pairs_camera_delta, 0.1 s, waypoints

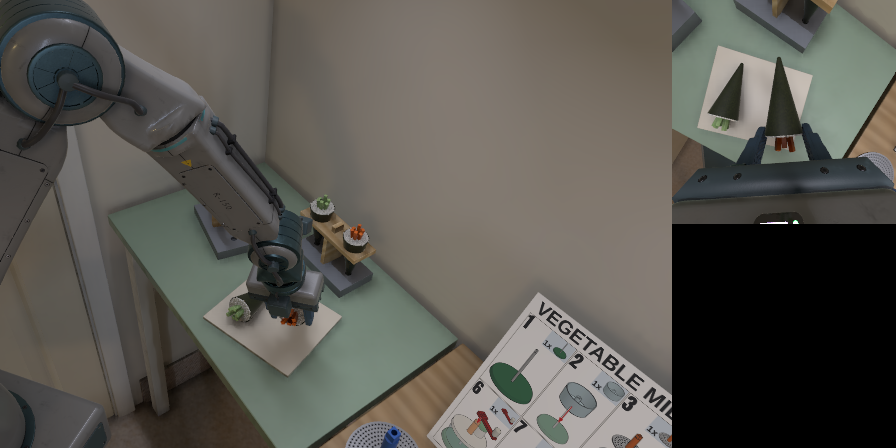R -75 152 917, 3 58 81, 97 17 -16, 50. Base. Camera 820, 13 -74 -66

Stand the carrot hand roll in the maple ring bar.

position x=+41 y=-80 z=-16 rotation rx=+1.8 ry=-19.5 rz=-34.0 grip=-2 | base forward=+1 left=+0 turn_left=+0.0
